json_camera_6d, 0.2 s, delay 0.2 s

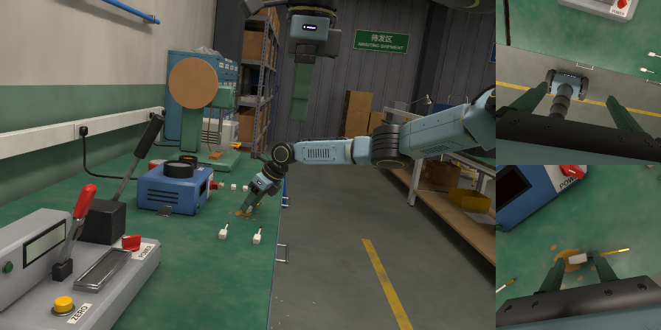R 5 125 1258, -51 76 40, 48 -13 87, 52. L 73 -81 587, -10 97 21, 11 -20 97, 110. Camera 408, 10 -97 -21
{"right": {"position": [0.005, 0.125, 1.258], "rotation": [-0.716, -0.632, 0.298, 0.477, -0.131, 0.869], "gripper": 0.052}, "left": {"position": [0.073, -0.081, 0.587], "rotation": [-0.988, -0.125, 0.087, 0.110, -0.197, 0.974], "gripper": 0.110}}

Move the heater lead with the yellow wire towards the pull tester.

{"right": {"position": [0.005, 0.124, 1.258], "rotation": [-0.716, -0.632, 0.298, 0.477, -0.131, 0.869], "gripper": 0.012}, "left": {"position": [0.073, -0.081, 0.587], "rotation": [-0.988, -0.125, 0.087, 0.111, -0.197, 0.974], "gripper": 0.110}}
